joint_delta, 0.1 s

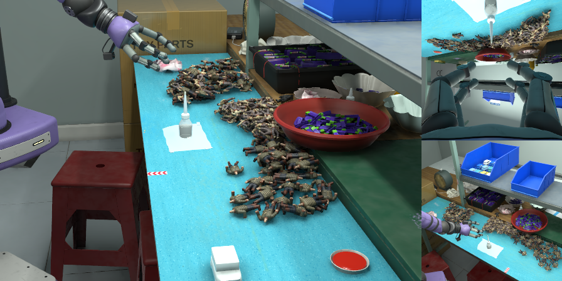R joints -64 1 -9 142 -120 33 52, 415 309 171, 80 33 -50, -38 92 0, 55, tips 18 -36 146, 18 35 146, -18 35 146, -18 -35 146. Torso joints 402. Camera 1330 -744 520, -55 75 -38, 81 59 1

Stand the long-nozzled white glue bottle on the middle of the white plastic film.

R498493502499516499483501t500500500i500500500m500500500r500500500
